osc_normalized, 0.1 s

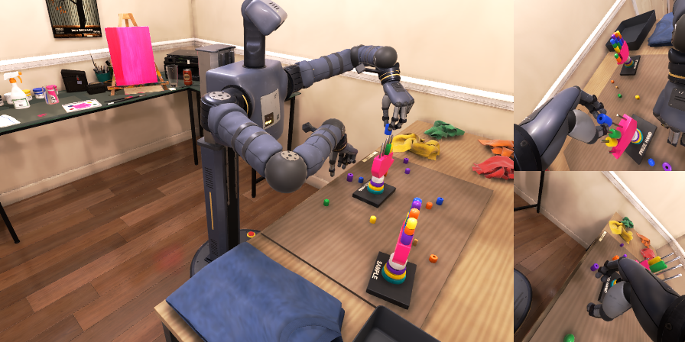R 367 60 895, 1 5 -100, 16 99 5, 52, tips 15 13 124, 24 80 125, 6 80 126, -10 40 66, -22 39 60. L 495 130 1066, 4 -3 -100, -75 66 -5, 15, tips 15 -30 124, 24 -60 126, 6 -59 124, -10 -43 56, -22 -42 51. Base. Camera 627 -922 1458, -45 73 -51, 85 53 1

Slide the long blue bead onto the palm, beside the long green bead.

[0.000, 0.000, 0.000, 0.000, 0.000, 0.000, -0.09, 0.000, 0.000, 0.000, 0.000, 0.000, 0.000, 0.000, 0.000, 0.000, 0.000, 0.000, 0.000, 0.000, 0.000, 0.000, -0.001, -0.003, -0.007, 0.000, 0.000, 0.000, 1.00, 0.000, 0.000, 0.000, 0.000, 0.000, 0.000, 0.000, 0.000, 0.000, 0.000, 0.000, 0.000, 0.000, 0.000, 0.000, 0.000, 0.000, 0.000]
